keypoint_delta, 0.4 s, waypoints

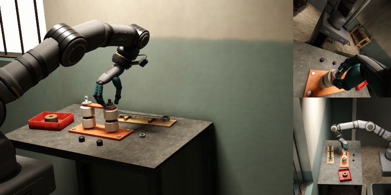R -139 413 1374, 0 100 0, -94 0 -35, 27, tips 13 20 104, 20 59 105, 5 59 105. Base. Camera 1319, -2 28 96, 100 6 0

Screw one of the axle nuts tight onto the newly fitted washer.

R500500500485500495515500507t500510500i500490500m500489500 B500500500
